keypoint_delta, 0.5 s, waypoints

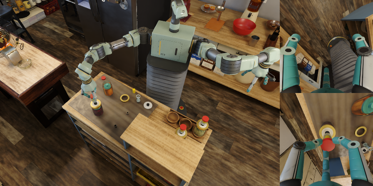R -334 996 759, 0 100 0, 98 0 19, 30, tips 0 -20 144, 23 13 146, -21 10 145. L 731 940 818, 0 100 0, -58 0 -82, 142, tips 0 82 147, 71 -41 147, -71 -41 147. Base. Camera 1221, -1 79 62, 100 1 0

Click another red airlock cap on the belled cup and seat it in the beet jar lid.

R500513500515501504486501498t500523488i466481478m532482478 L500500500500500500500500500 B500500500
